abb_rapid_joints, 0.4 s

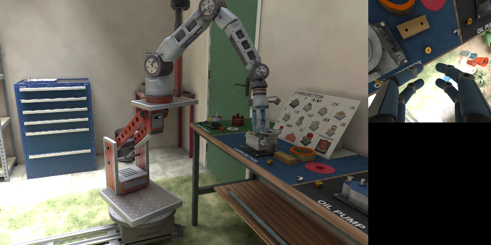R joints -17 45 101 -40 27 93, 834 115 148, 29 -21 -93, 70 -62 36, 24, tips 18 -20 147, 18 20 147, -18 20 147, -18 -20 147. Torso joints 520. Base. Camera 1515 -885 473, -75 62 -25, 63 77 1
MoveAbsJ [-17.2,44.8,101.4,-39.8,26.7,93.0], vmax, fine, tool0;
g_MoveTo 23.9;
Set_thumb [18.4,-20.0,146.7];
Set_index [18.4,19.9,146.9];
Set_middle [-18.4,19.9,146.8];
Set_ring [-18.4,-20.1,146.9];
Set_torso [520.1];
Set_base [0.0,0.0,0.0];

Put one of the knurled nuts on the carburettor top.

MoveAbsJ [-9.5,52.1,85.6,-1.3,41.6,59.3], vmax, fine, tool0;
g_MoveTo 24.6;
Set_thumb [18.3,-20.5,146.7];
Set_index [18.4,19.8,146.7];
Set_middle [-18.4,19.7,146.7];
Set_ring [-18.4,-19.9,146.8];
Set_base [-0.1,-0.2,0.0];
